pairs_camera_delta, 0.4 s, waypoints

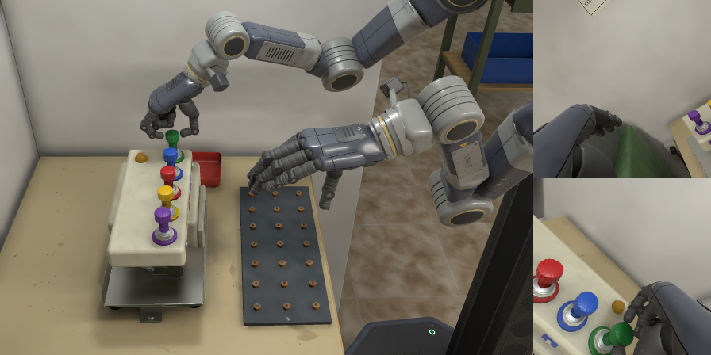R -187 -77 1176, -3 78 62, -98 9 -17, 18, tips 17 24 106, 17 70 108, 7 44 71, -10 42 61, -22 41 56. L 35 17 829, -50 72 48, 85 32 41, 96, tips 15 12 123, 21 -106 124, 4 -106 125, -13 -107 122, -28 -104 102. Base. Camera 1661, 4 -79 -62

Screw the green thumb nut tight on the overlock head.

R: position x=-2 y=+0 z=-1 rotation rx=+1.0 ry=-33.2 rz=-26.1 grip=-8 thumb thumb_x=+1 thumb_y=+5 thumb_z=+0 index index_x=+1 index_y=-5 index_z=+0 middle middle_x=+0 middle_y=+0 middle_z=+3 ring ring_x=+0 ring_y=-2 ring_z=+5 little little_x=+1 little_y=-2 little_z=+4 | L: position x=-1 y=+1 z=+0 rotation rx=+0.1 ry=+0.0 rz=+0.0 | base forward=+0 left=+0 turn_left=+0.0
